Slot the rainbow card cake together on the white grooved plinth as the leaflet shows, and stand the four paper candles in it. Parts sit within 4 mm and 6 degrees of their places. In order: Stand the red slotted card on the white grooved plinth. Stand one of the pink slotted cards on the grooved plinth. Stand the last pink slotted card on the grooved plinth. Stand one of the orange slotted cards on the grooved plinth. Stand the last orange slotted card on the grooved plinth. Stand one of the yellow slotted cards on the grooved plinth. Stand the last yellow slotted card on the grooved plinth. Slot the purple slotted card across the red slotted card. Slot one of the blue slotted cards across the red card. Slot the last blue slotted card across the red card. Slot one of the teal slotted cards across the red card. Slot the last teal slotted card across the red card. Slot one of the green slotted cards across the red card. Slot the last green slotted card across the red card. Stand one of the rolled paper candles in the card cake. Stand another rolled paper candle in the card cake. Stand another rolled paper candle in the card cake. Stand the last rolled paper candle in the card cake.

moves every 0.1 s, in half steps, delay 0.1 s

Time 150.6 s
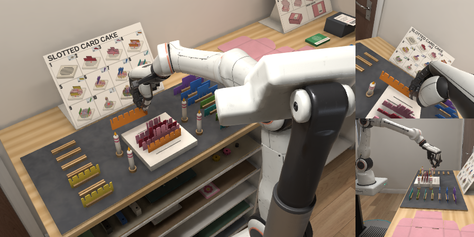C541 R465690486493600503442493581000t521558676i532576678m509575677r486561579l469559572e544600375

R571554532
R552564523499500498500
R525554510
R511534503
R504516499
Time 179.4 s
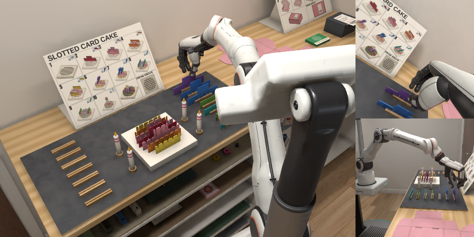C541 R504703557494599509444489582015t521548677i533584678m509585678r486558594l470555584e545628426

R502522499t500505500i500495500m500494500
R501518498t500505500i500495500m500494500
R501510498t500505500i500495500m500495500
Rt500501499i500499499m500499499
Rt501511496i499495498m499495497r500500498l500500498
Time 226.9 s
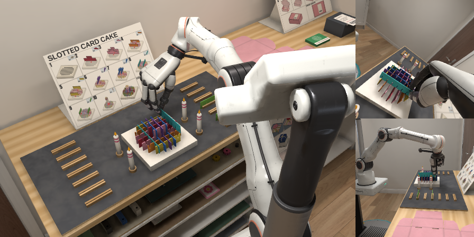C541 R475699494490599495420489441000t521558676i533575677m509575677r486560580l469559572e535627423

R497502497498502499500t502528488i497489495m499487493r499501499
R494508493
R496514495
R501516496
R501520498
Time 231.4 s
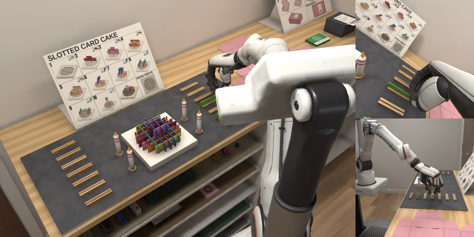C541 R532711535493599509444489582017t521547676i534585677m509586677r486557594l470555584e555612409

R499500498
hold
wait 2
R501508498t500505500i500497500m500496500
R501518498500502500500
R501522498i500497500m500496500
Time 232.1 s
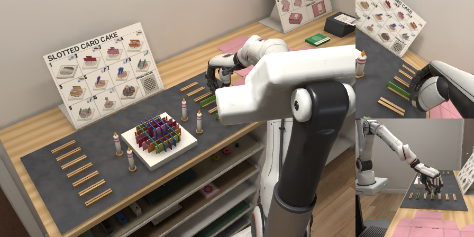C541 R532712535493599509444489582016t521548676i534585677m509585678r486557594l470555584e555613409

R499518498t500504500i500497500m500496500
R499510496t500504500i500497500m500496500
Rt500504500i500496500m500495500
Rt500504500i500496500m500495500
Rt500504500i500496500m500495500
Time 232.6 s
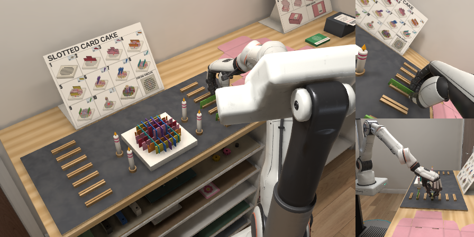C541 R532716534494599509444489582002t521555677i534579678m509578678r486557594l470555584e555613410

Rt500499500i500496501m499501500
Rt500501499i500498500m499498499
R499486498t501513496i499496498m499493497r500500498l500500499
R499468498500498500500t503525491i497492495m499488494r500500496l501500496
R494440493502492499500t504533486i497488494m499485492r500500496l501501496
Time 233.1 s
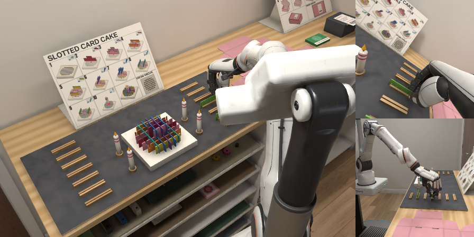C541 R532715534494599509444489582000t521555677i534575678m509576678r486557594l470555584e555613410

R486422485500484500500t504530487r500500496l501501496
R465416472500474500500r500500496l501501496
R449426458498466501500t503528488r500500496
R436440449498462501500r500501496l500501497
R434452448498462501500r500501496l500501497
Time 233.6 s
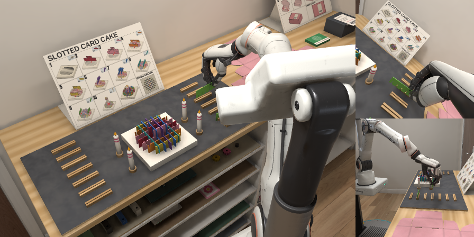C541 R525697529492599509430488571000t522559676i534576677m510575678r486557587l470556578e554610404

R436462447498464501500
R436468449498464501500r499501496l500501497
R436474447496462501500
R436478449497462503500
R439482450499462502500r500502498l500501499
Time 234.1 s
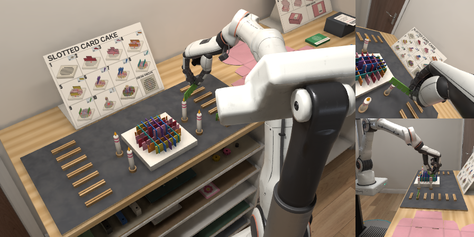C541 R508687515491599506410489543000t522558676i534576677m510575678r486559581l469558573e551608400

R437484451498462501500
R436488449496462501500
R439490450496462501500
R436492449496462501500
R436494449498464501500
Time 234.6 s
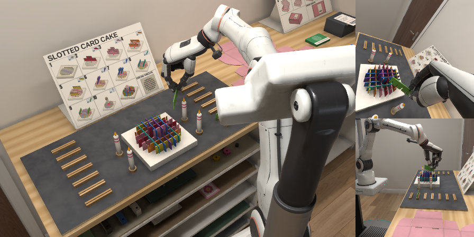C541 R491683502490599502401489509000t522558676i534576677m510575678r486560580l469559572e547609401

R436498447498462501500
R436502447496462501500
R431508446496464501500
R429514445499464502500
R428522443499462502500
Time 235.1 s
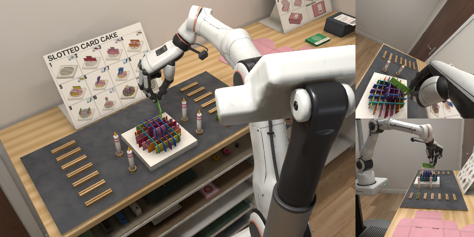C541 R473683488490599498404490474000t522558676i534576677m510575678r486560580l469559572e540611404

R428532441498462501500
R439550450498466501500
R455560463498472501500
R475552478496482501500
R494530491499492502500
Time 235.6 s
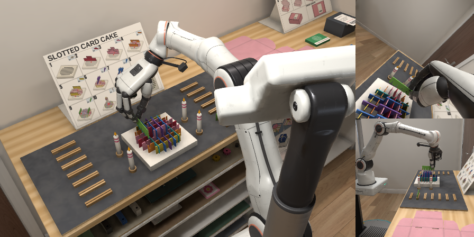C541 R456694474491599495417490445000t522558676i534576677m510575678r486560580l469559572e530616408

R503514497
R504506499
R502502499498500501500
hold
R502498499500500500500
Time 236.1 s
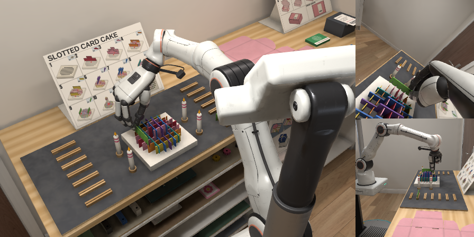C541 R454699473491599494419489442000t522558676i534576677m510575678r486560580l469559572e529617410

hold
hold
hold
R504500499502498499500
R506502498504498501500
R508502500504498501500
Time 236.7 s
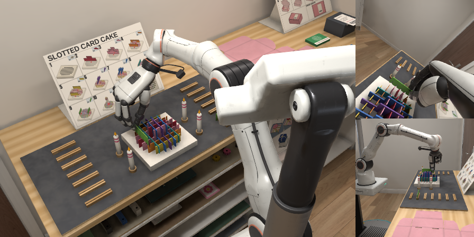C541 R455699473491599494420489441000t522558676i534576677m510575678r486560580l469559572e529617410

R508504500504496501500
R506510500
R504516499
R502520499
R502522499
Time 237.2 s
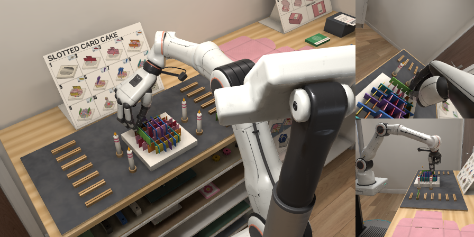C541 R456702473490599497421490439000t522558676i534576677m510575678r486560580l469559572e529617410

R501514498
Rt502528488m498485492r499501499
hold
hold
Rt501521492i497490496m499488494
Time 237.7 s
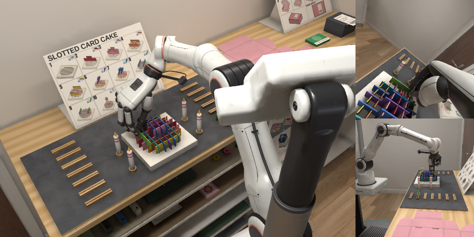C541 R456705473491599497421490439000t521558676i534576677m509575678r485561579l469559572e529618410

R502500499t500507498i499497499m500496498
Rt500499500i500501500m500501500
Rt500499500
R502494499t500498500i500502500m500502500
R502484499t500498500i500502500m500502500
R504464501502504499500t500495500i500506500m500507500r500499502l500499502
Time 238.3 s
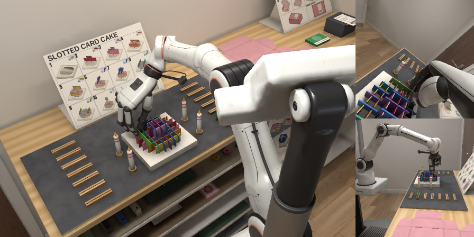C541 R456705473491599497421490439001t521555677i534578678m509578678r485561579l469559572e529618410

R511444503502508499500t500493500i500507500m500507500l500500504
R537440515500518500500i500505500r500497509l501497507
R565450526498528501500t500496500r500498506l501499504
R582466536499534502500l501498507
R585478537499538502500r500500503l501499505
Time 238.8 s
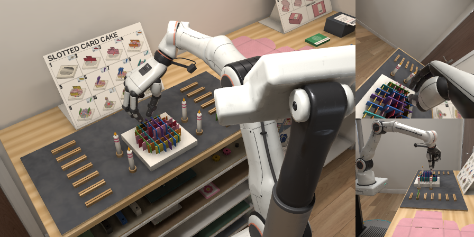C541 R466692478490599498412490453015t521548676i534585677m509585678r486558587l469557579e535613405

R582488534500538500500l501498504
R582494534499538498500r500500503l501500502
R575498531499538498500r500500503l501500501
R573500532500538500500r500500503
R572500530502538499500r500500503
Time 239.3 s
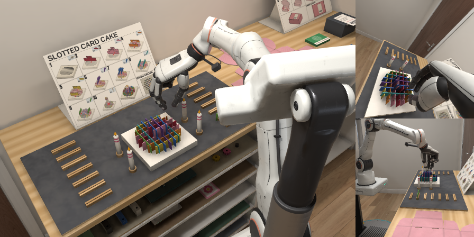C541 R487690488489599501401489488016t521548676i534585677m509585678r486558591l470556584e545607399

R570502529502536499500
R570504529502538499500
R571508530499538498500
R570508529499538498500
R568510529502538499500
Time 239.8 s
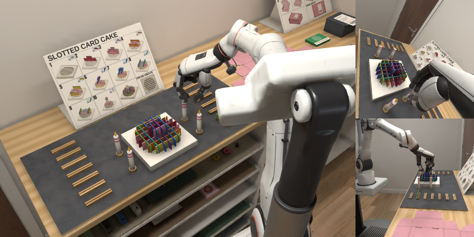C541 R506691497489599503404489524016t521548676i534585677m509585678r486557594l470556584e551605393

R568512529502538499500
R571514530501538498500
R571518530501536498500
R573522532501538498500
R575526533501538498500
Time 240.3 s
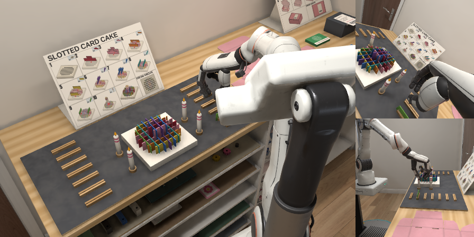C541 R526696506491599506419489557016t521548676i534585677m509585678r486557594l470556584e555603390

R578532535502538499500
R571544532502534499500
R564552528501532498500
R542546518501522498500
R514528505501510498500
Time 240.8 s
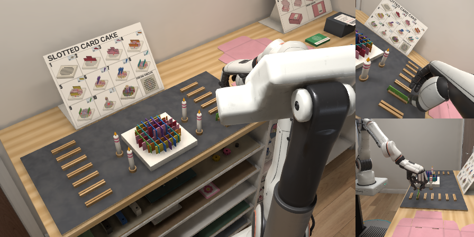C541 R545707515493599508441489580016t521548676i534585677m509585678r486557594l470556584e558605393

R502516499503506497500
R499508498
R499502498501500498500
hold
hold
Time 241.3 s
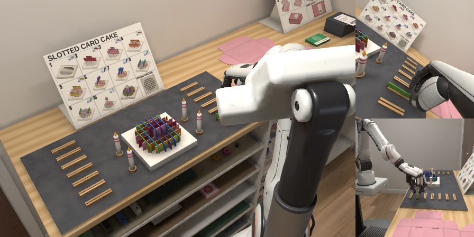C541 R546711516494599509444489582016t521548676i534585677m509585678r486557594l470556584e559605394

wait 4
R498498499
hold
hold
hold
R499508498t500505500i500497501m500495500
R499518498
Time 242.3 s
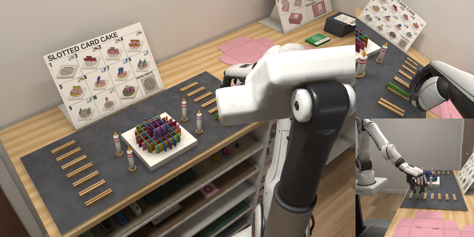C541 R546711516494599509444489582016t521548676i534585677m509585678r486557594l470556584e558605394

R499522498i500496500m500495500
R501520498t500504500i500494500m500494500
R501512498t500504500i500494500m500495500
Rt500504500i500494500m500494500
Rt500499500m500499500
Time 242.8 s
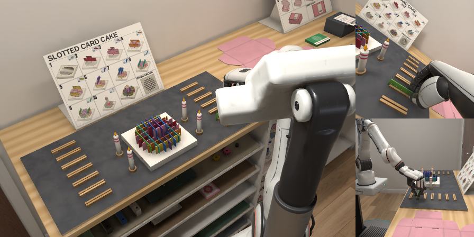C541 R546716516494599509444489582002t521554677i534578679m509577678r486557594l470556584e559606396

R499498498t501510497i498495498m499494497r500500498l500500499
Rt502522492i497491496m499490494r500500496l500500496
R499496498t504531487i496487494m499486492r500500496l501501496
R499486498r500500496l501501496
R499470498501498502500i497487495m498485493r500500496l501501496
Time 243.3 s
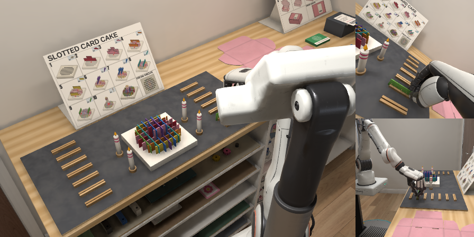C541 R546716516494599509444489582000t521557676i533574677m510575678r486557590l470556581e559606396

R497444497500492500500t503528488r500501496
R490426494500482500500r500501496l500501497
R476424490500472500500i497486494r500501496l500501497
R465432487498466501500
R456444485498464501500r500501496l500501497
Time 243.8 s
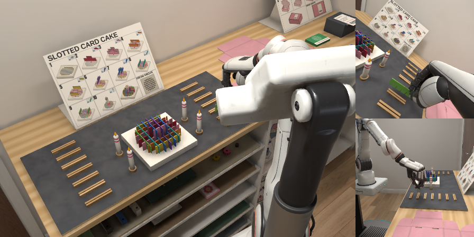C541 R543701515493599509434488574000t521557676i533574678m509574678r486558584l469558576e558604392

R452452482498464501500
R449460481498462501500
R449466481499462502500r499502499l500501499
R447472481499462502500
R447476481498464501500
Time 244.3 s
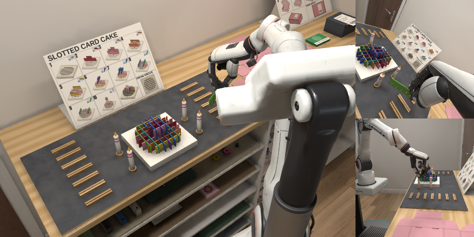C541 R530689510491599507413489547000t521557676i533574678m509574678r486559580l469559573e557605395

R445480480498464501500
R445482480499464502500
R445484480499462502500
R447490481498462501500
R443492480498462501500
